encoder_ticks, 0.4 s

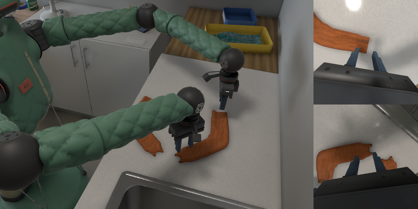R joints 119 41 -120 97 -70 78 -76, 818 -231 64, 0 0 -100, -83 -56 0, 40. L joints 100 17 -95 66 99 -92 -134, 961 17 66, 0 1 -100, 5 100 1, 39. Torso joints 538. Base. Camera 792 -896 840, -8 74 -66, 99 12 2
3406,2515,681,3156,1254,2933,1189,40,3182,2244,967,2800,3171,1005,521,39,538,0,0,2048

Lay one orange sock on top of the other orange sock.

3383,2519,674,3167,1231,2909,1198,40,3163,2246,956,2814,3161,1030,532,39,537,0,0,2048
